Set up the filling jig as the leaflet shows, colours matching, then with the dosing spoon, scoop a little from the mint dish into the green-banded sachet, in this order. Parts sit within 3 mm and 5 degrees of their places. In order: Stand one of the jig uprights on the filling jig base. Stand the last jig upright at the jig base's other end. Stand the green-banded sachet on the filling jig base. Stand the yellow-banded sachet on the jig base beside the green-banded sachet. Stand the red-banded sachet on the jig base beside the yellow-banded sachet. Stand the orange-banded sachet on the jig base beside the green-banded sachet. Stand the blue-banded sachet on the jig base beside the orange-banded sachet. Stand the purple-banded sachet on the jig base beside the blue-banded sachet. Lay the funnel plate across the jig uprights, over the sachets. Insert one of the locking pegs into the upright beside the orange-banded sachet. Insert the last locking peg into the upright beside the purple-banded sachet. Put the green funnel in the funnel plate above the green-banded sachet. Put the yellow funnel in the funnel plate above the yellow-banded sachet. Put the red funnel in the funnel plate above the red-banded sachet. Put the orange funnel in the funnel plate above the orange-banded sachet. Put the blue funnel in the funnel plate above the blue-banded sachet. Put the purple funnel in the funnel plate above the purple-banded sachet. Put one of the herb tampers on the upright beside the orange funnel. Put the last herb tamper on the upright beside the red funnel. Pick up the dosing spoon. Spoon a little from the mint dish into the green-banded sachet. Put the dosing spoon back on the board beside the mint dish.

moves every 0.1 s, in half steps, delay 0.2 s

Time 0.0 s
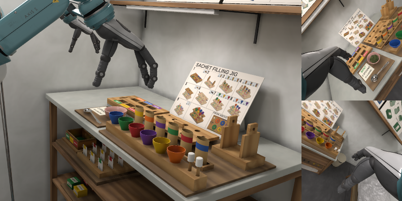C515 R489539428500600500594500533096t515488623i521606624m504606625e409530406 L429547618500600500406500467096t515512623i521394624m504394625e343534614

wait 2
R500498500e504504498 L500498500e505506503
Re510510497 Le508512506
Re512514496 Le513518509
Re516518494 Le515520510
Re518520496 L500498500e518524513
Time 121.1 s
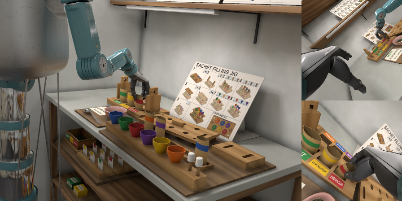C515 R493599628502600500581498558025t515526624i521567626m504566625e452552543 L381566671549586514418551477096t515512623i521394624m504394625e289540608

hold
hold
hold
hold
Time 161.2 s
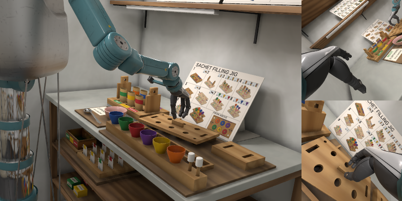C515 R536602577500600500571500571026t515526625i521567625m504567625e473533508 L381566671549586514418551477096t515512623i521394624m504394625e289540608

R499532502
R500520500
hold
hold
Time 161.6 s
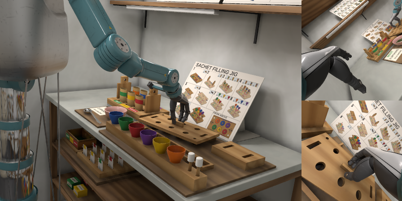C515 R536609577500600500570500571026t515526625i521567625m504567625e473535511 L381566671549586514418551476096t515512623i521394624m504394625e289540608

R500500500t500504500i500498500m500497500
Rt500506500i500496500m500495500
Rm500495500
Rt500505500i500496500m500495500
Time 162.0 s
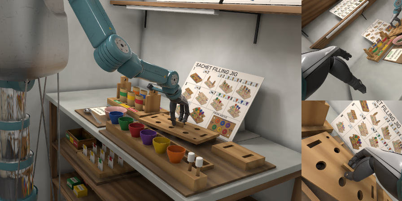C515 R536609577500600500570500571021t515529625i521565625m504564625e473535511 L381566671549586514418551477096t515512623i521394624m504394625e289540608

Rt500505500i500496500m500495500
Rt500505500i500496500m500495500
Rt500505500i500496500m500495500
Rt500500499i500496500m500495500
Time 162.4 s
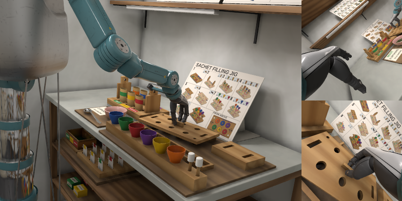C515 R536609577500600500570500571010t515535625i521560625m504558625e473535511 L381566671549586514418551477096t515512623i521394624m504394625e289540608

Rt500500499i500495500m500500499
Ri500495500
Rt500507498i500497499m501496498
Rt502521493i499489495m501491497
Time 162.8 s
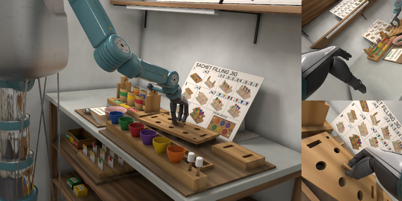C515 R536609577500600500570500571008t515534624i521557626m504558625e473535511 L381566671549586514418551476096t515512623i521394624m504394625e289540608

Rt504532486i498481491m501487495
Rt504535483i498478489m500486494
Rm500486493
hold
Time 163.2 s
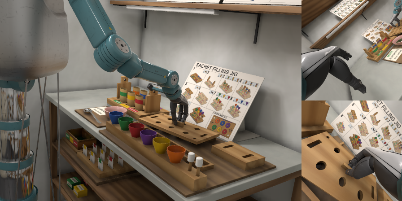C515 R536609577500600500570500571004t515537624i518555625m504556626e473535511 L381566671549586514418551476096t515512623i521394624m504394625e289540608

hold
hold
R500478500
R500454500
R500422503
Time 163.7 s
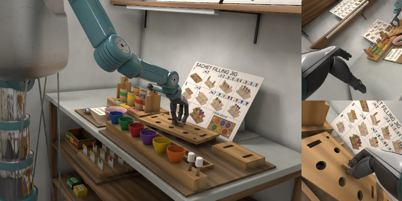C515 R536609577500600500570500571004t515537624i521555625m502556625e473534510 L381566671549586514418551476096t515512623i521394624m504394625e289540608

R499400502
R500386507
R499386512
R494394525503502500500
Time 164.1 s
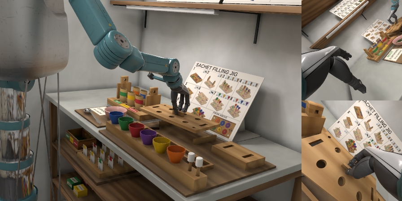C515 R535592577500600500570500571003t516537624i521555625m502555625e475529504 L381566671549586514418551477096t515512623i521394624m504394625e289540608

R485408541504502498500
R468444566503504495500
R450478584505506493500
R438496594507508493500t502534483
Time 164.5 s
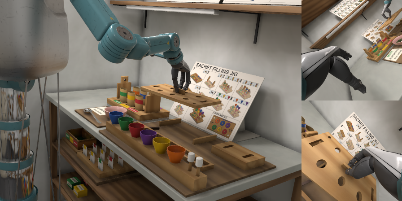C515 R533572584502600502571498570003t516537624i521555625m502555625e478527505 L381566671549586514418551477096t515512623i521394624m504394625e289540608

R434498593507508493500
R432500589507506493500
R430500588507506493500
R429500587507506493500
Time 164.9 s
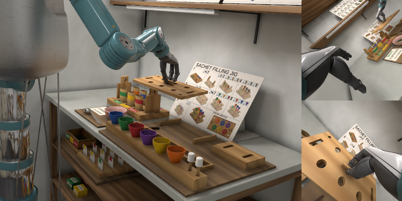C515 R520571603507600505575491566003t516537624i521555625m502555625e475536517 L381566671549586514417551476096t515512623i521394624m504394625e289540608

R429498587507506493500
R430498588506506492500
R430500588506506492500
R430500588507506493500
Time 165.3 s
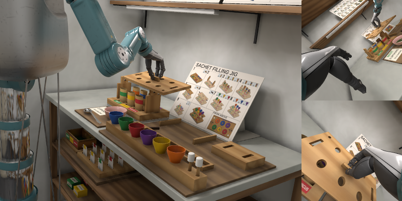C515 R506571622513599510577484562003t516537624i521555625m502555625e468545534 L381566671549586514417551476096t515512623i521394624m504394625e289540608

R431498583507506493500
R440502570505506493500t501533483m503486492e462510567
R455506554503504495500
R474510533504502498500
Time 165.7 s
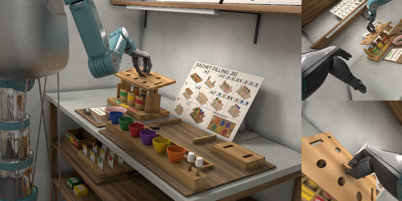C515 R491572641519597513579477557003t516537624i521555625m502555625e458550550 L381566671549586514417551476096t515512623i521394624m504394625e289540608

R488510514i498480490m498487493
R495508504
hold
R500500500m502486492
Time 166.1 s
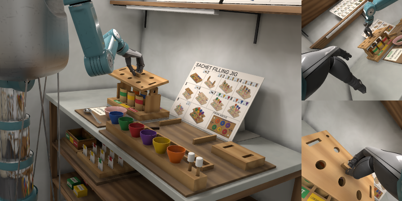C515 R487574647521597515579474555004t516537624i523555625m505555625e455550554 L381566671549586514417551476096t515512623i521394624m504394625e289540608

hold
hold
hold
R500500500503502495500t506534483i496483491
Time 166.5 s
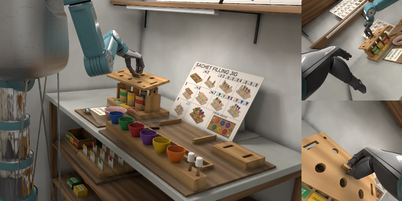C515 R487575647521597515579475555003t513536624i524554624m508556626e455550554 L381566671549586514418551476096t515512623i521394624m504394625e289540608

R497502500507502490500
R496508502506502492500t510533484i497485492m496482491
R497510500
R502510501t513533484m496482490
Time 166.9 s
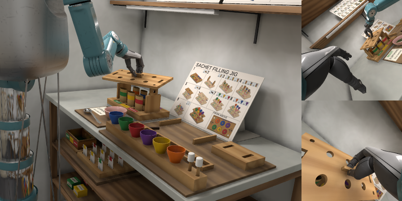C515 R487575647525595518579470554003t509537623i520553624m509557626e454551553 L381566671549586514418551476096t515512623i521394624m504394625e289540608

R507508505
R510504507
R511502505t513534483m497481489
R511502505498500503500
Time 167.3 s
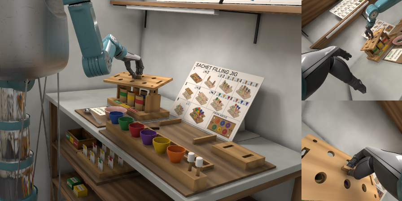C515 R487577648526595518579469553003t510537624i523553624m509557626e454551553 L381566671549586514418551477096t515512623i521394624m504394625e289540608

R508504506494500508500
R508506506490500515500t515534483m502481490
R508508503487502518500
R507508505487502518500
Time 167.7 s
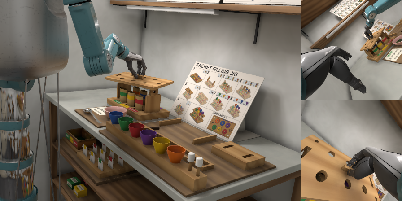C515 R489577649521597515580474554003t510537624i523553624m502558626e456550556 L381566671549586514418551477096t515512623i521394624m504394625e289540608

R507512505488500516500t513533483i497483491m497480488
R507518505490500515500
R506526502491502513500
R502534501t516535482i502484493m499482490
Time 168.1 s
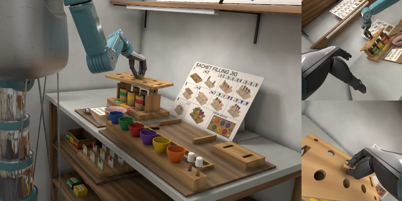C515 R490578650509599507582488556004t512537624i519554624m507557626e458548562 L381566671550586514418552477096t515512623i521394624m504394625e289540608

R501544498t508536483i503483492m499487495
R501552498
R502558497
R503560495
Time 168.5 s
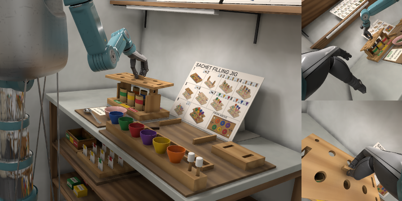C515 R490578650505600505583492556004t510536624i518552623m503557625e458547563 L380566671550586514418552477096t515512623i521394624m504394625e289540608

R508504506499500502500
hold
hold
R495506497501500498500
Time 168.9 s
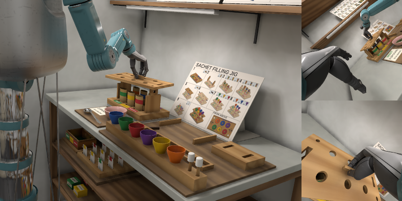C515 R490578651504600505583494556004t509537623i519553624m502558626e458547564 L381567671550586514418551476096t515512623i521394624m504394625e289540608

hold
hold
R497498498502502497500i500481490
R493490495505506493500
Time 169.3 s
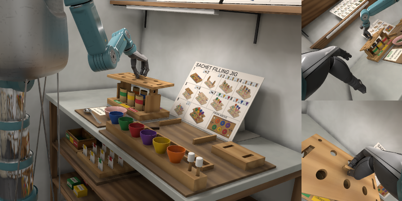C515 R490578651505600506583492556004t509537623i519553624m502557626e458547563 L381566671550586514418551477096t515512623i521394624m504394625e289540608

R489490495508510489500
R486490492514516483500
R483492490516520482500e483508478
R483492490516520482500e496504482
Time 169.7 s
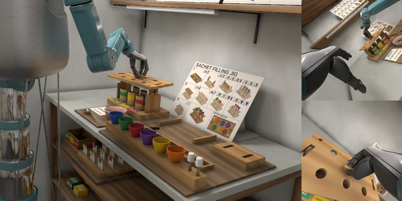C515 R489577650512599509585485551004t510536624i523553624m502557626e454549561 L381566671549586514418551476096t515512623i521394624m504394625e289540608

R487492491513516485500e495504487
R490494493510510490500
R492496497505506493500
R496498499503504495500
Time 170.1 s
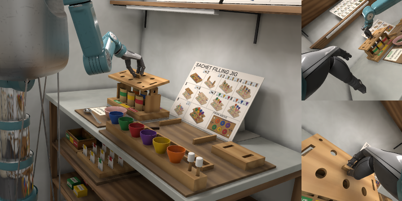C515 R487575649525595518588470537004t510536624i523553624m502557626e453550558 L381566671549586514418551476096t515512623i521394624m504394625e289540608

R498498499m503485492
Re511498498
hold
hold
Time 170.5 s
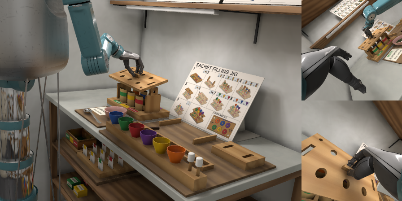C515 R486575648528594519588467534003t511536624i523553624m504557626e452550557 L381566671549586514418551476096t515512623i521394624m504394625e289540608

hold
R498502499498500499500
R500506497496498499500
R500510497
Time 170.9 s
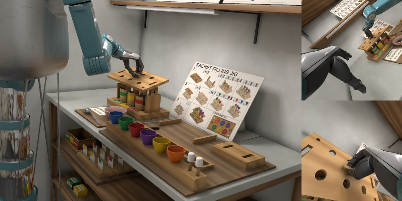C515 R486575648528594519588467534003t511537624i523553624m505557626e453550557 L381566671549586514418551476096t515512623i521394624m504394625e289540608

R503512500
R505508503
R508502506
R508498506
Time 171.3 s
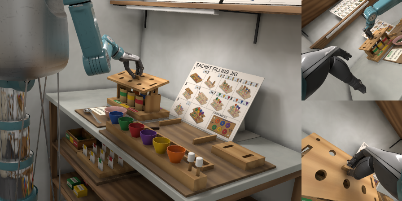C515 R486578648528594518587467536003t511537624i523553624m505557626e453550557 L381566671549586514418551477096t515512623i521394624m504394625e289540608

R508498506499500502500
R507498505494500508500
R507500505491500513500
R507502505488498516500
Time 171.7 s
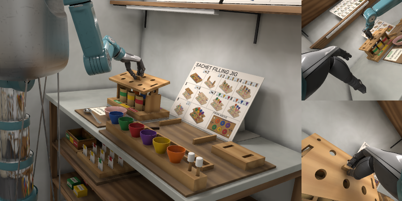C515 R488578649527595517588469536003t511537624i523553624m505557626e454549559 L381566671549586514418551477096t515512623i521394624m504394625e289540608

R507504505488498516500
R507502505490500515500
R503508502490500515500
R503512502492500511500
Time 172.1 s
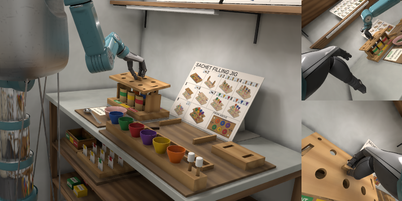C515 R489579650516598509591482538003t511536624i523553624m505557626e455548564 L381566671549586514418551477096t515512623i521394624m504394625e289540608

R502516501493500510500t509535482i496481490
R502520501
R502522501
R500518500
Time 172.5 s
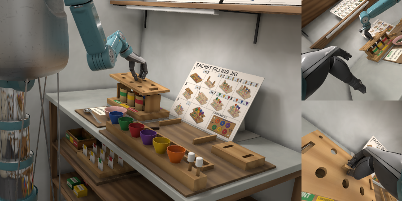C515 R489582650507600503592492539003t511536624i523553624m505557626e456547566 L381566671549586514418551477096t515512623i521394624m504394625e289540608

R498512499
R498506499
R500504500
hold
